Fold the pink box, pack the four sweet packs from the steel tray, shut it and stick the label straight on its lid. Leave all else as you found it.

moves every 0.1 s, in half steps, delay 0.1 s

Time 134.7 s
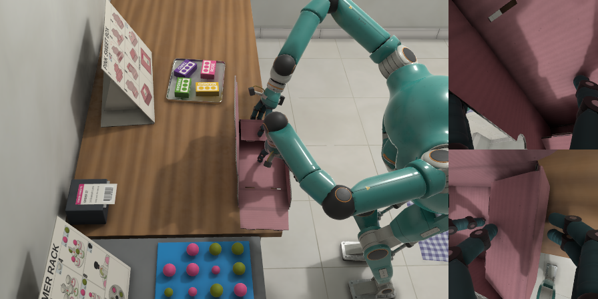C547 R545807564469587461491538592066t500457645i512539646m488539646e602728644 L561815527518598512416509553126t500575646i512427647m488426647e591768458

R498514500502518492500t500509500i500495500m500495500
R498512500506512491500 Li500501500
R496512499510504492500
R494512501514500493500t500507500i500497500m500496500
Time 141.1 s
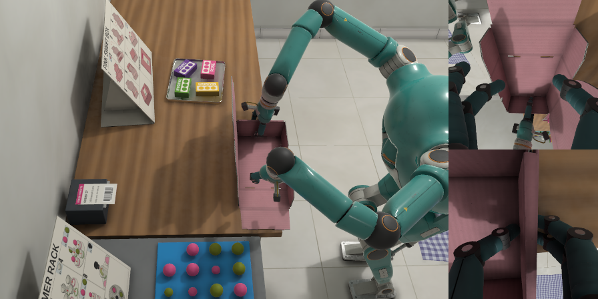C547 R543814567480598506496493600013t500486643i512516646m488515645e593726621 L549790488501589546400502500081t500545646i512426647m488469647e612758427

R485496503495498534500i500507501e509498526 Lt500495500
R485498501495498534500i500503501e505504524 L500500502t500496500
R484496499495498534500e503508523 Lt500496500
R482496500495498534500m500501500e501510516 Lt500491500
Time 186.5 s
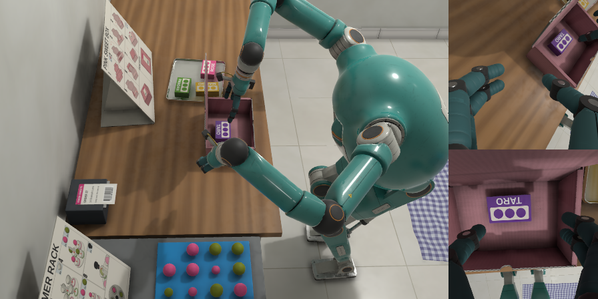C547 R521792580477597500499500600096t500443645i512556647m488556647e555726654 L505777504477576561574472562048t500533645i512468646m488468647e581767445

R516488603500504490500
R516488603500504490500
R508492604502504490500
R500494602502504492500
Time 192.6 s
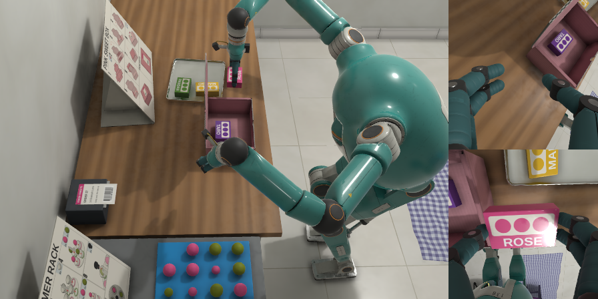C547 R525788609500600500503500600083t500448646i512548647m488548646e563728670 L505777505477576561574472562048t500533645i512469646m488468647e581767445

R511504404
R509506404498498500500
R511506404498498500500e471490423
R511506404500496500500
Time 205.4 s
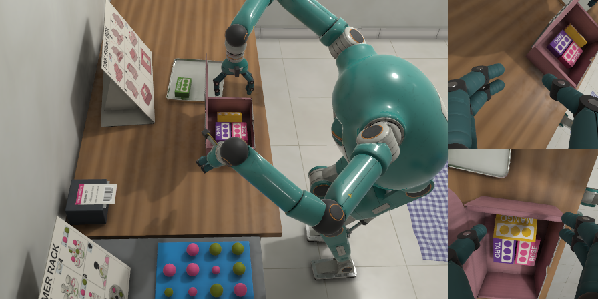C547 R523791598500600499597500526095t500443645i512555646m488556646e560726663 L505777505477576561574472562048t500533645i512468646m488468647e581767445

R512488574502466498500
R504490572500466498500
R496492571500466500500
R484494568500466500500e525508536
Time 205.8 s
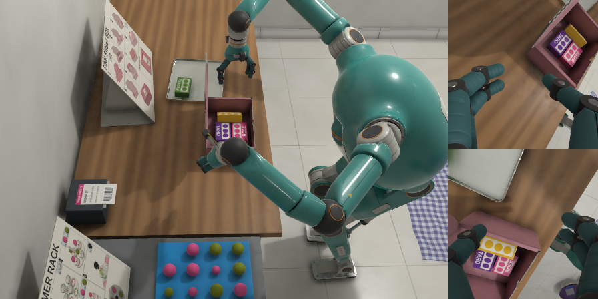C547 R524788614500600500587500550095t500444645i512555646m488556646e567729675 L505777505477576561574472562048t500533645i512469646m488468647e581767445

R473496564500464498500
R462498558502464498500
R453500552502466500500
R446502544500466500500
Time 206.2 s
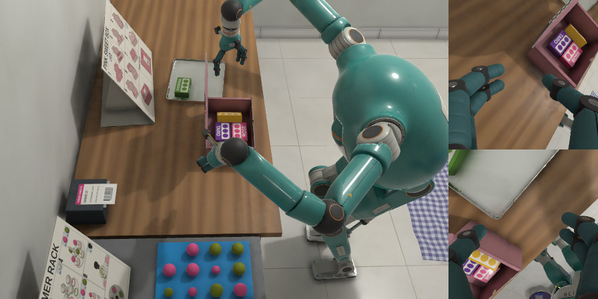C547 R516788627500600500570500571095t500444645i512555646m488556646e569731679 L505777504477576561574472562048t500533645i512469646m488468647e581767445

R439502537500466500500
R434502525500466500500
R432502515500464500500
R434508503500464500500
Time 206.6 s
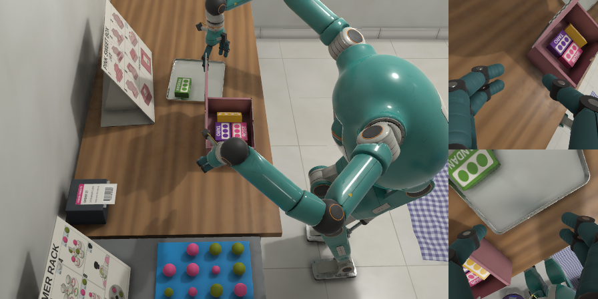C547 R501788633501600500549500587095t500444645i512555646m488556646e563734674 L505777505477576561574472562048t500533645i512469646m488468647e581767445

R438514494502466500500
R442518484502466502500e465510452
R444522476500466502500
R445524470500466502500
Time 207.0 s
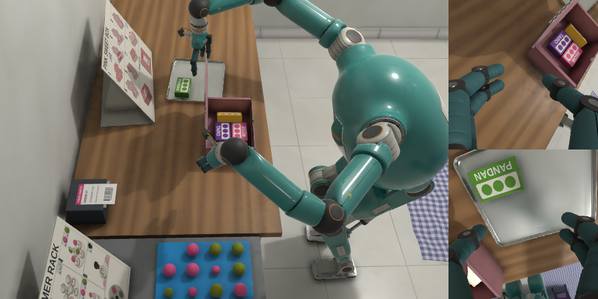C547 R488792630500600500525500597095t500444645i512555646m488556646e554738663 L505777505477576561574472562048t500533645i512469646m488468647e581767445

R449526471500468500500
R469516481500480500500
hold
R500498500500498502500
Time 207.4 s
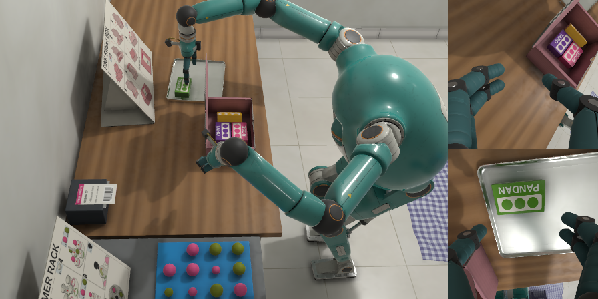C547 R481796626501600500510500600095t500444645i512555646m488556646e549741655 L505777504477576561574472562048t500533645i512468646m488468647e581767445

hold
hold
R476540495500498500500
R456576493500496500500
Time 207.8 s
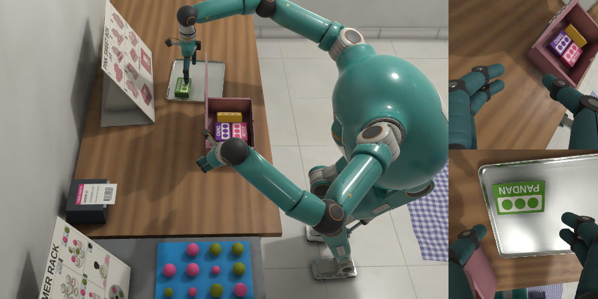C547 R479798626500600500509500600095t500444645i512555646m488556646e548743653 L505777505477576561574472562048t500533645i512469646m488468647e581767445

R469574494
R490546498
R500534500
R500530502
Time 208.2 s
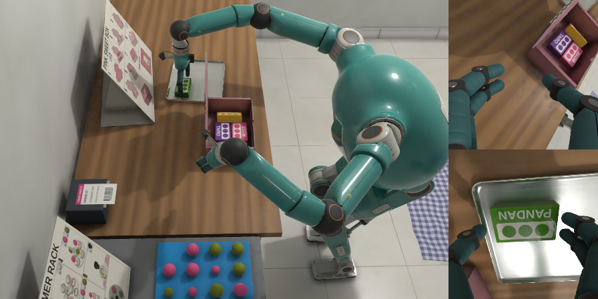C547 R475811625500600500508500600095t500444645i512555646m488556646e545750649 L505777505477576561574472562048t500533645i512468646m488468647e581767445

R500520500
R500506500
hold
Rt500503500i500495500m500495500
R500500500500498500500t500504500i500494500m500494500
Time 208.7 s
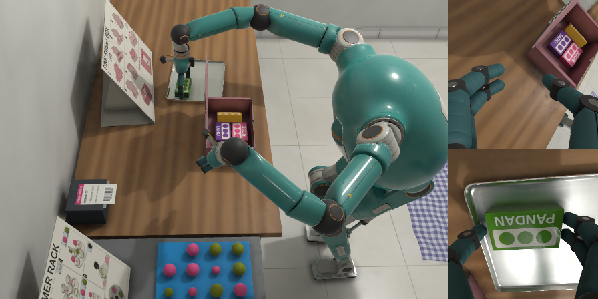C547 R475813625500600500508500600094t500444645i512555646m488555646e545751650 L505777504477576561574472562048t500533645i512468646m488468647e581767445

Ri500494500m500494500
Rt500503500i500494500m500494500
Rt500498500i500494500m500494500
Rt500500501i500498501m500498501
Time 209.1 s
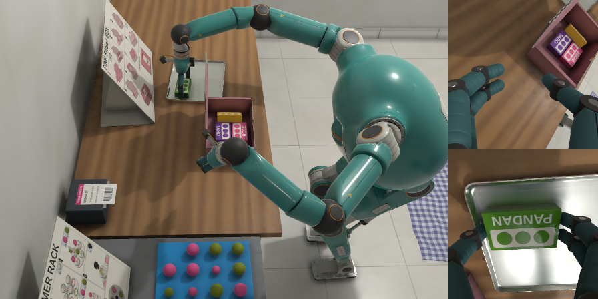C547 R475813625500600500507500600086t500447645i512549646m488549646e545751650 L505777504477576561574472562048t500533645i512468646m488468647e581767445

Rt500505501i500497501m500498501
Rt500510501i500496501m500496501
R500496500t500510500i500494500m500495500
R500476500t500511500i500492500m500492500
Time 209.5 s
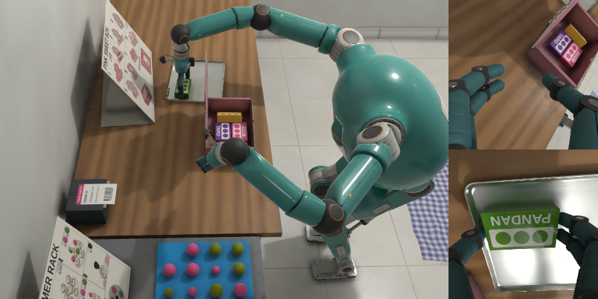C547 R475813625500600500507500600084t500447646i512548647m488549647e545751650 L505777504477576561574472562048t500533645i512468646m488468647e581767445

R502450500
R513430505500494500500i500491500
R532424515500488500500
R554432525500478500500e536450562
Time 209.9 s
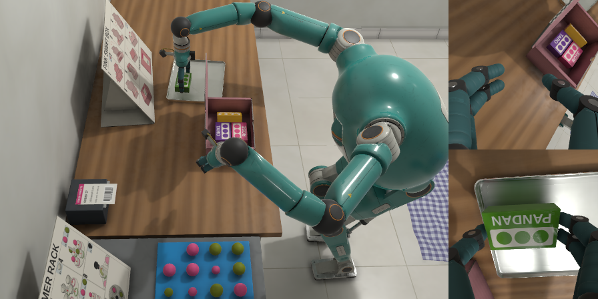C547 R477802626500600500504500600083t500448646i512548647m488548647e548744653 L505777504477576561574472562048t500533645i512468646m488468647e581767445

R573444533500470500500e551454582
R581454533500468498500e555466581
R583462523500466498500e555476572
R586474507500466498500e551482561
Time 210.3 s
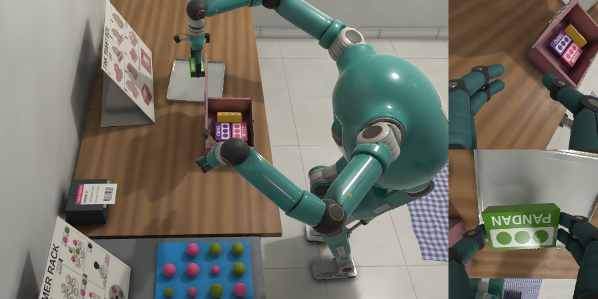C547 R493790632500600500482500598083t500448646i512548647m488548647e559736671 L505777505477576561574472562048t500533645i512468646m488468647e581767445

R587486493500466498500
R582492476498464498500
R577498461498464498500
R570500445500464498500
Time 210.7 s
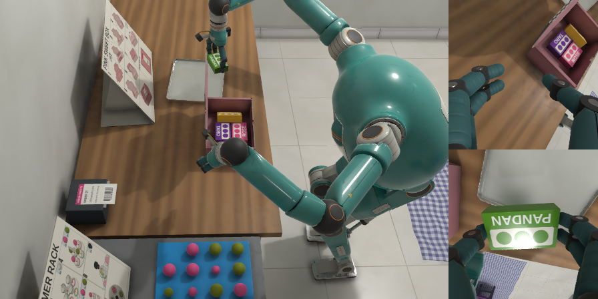C547 R512787630500600500456500590083t500448646i512548647m488548647e567735680 L505777505477576561574472562048t500533645i512468646m488468647e581767445

R559500432500466500500
R543500421500466500500e483486474
R529502416498464498500e472484458
R514504411498464498500
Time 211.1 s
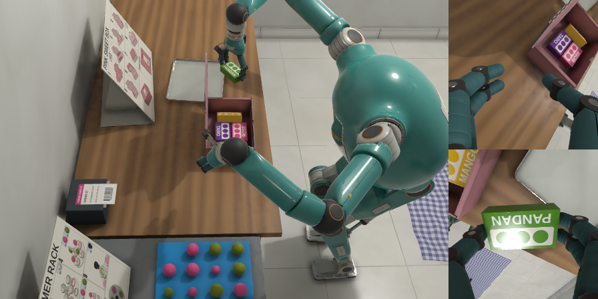C547 R524787614499600500434499575083t500448646i512548647m488548647e564732675 L505777505477576561574472562048t500533645i512469646m488468647e581767445

R500506408500466498500
R493506405500466500500
R493506405498464500500
R492504407498464500500e465498421
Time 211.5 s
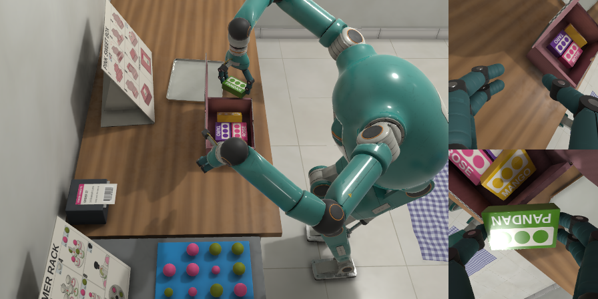C547 R524788594500600500416500554083t500448646i512548647m488548647e555732659 L505777504477576561574472562048t500533645i512468646m488468647e581767445

R492504407500466500500
R493504405500466500500
R493506405500466500500
R492506407500464502500
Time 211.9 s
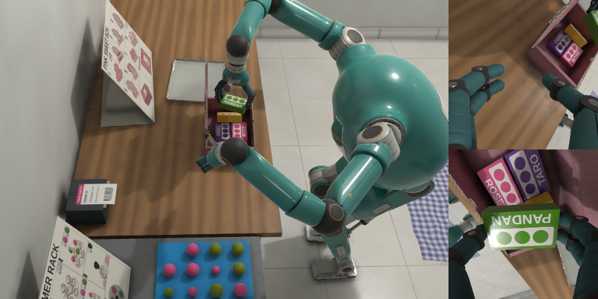C547 R523789573501600500405500530083t500448646i512548647m488548647e548733640 L505777504477576561574472562048t500533645i512469646m488468647e581767445

R492506407498464502500e487508412
R492506407498466500500e494508409
R493506413500468500500
R497504446500480500500
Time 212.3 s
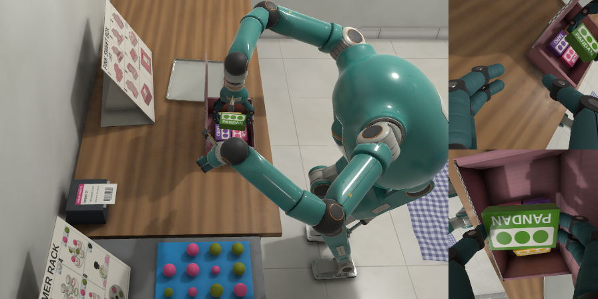C547 R521791552500600500400500504083t500448646i512548647m488548647e547736619 L505777505477576561574472562048t500533645i512469646m488468647e581767445

hold
hold
hold
hold
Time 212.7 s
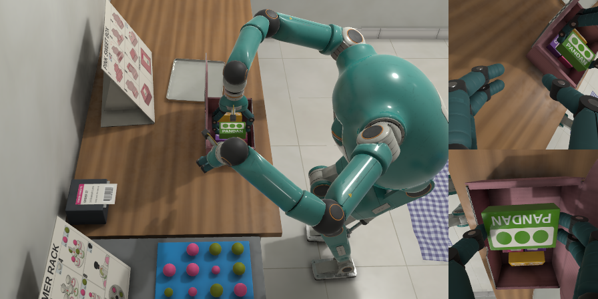C547 R521791548500600500400500498083t500448646i512548647m488548647e547736617 L505777505477576561574472562048t500533645i512469646m488468647e581767445

hold
R497516505
R494534509
R495554503
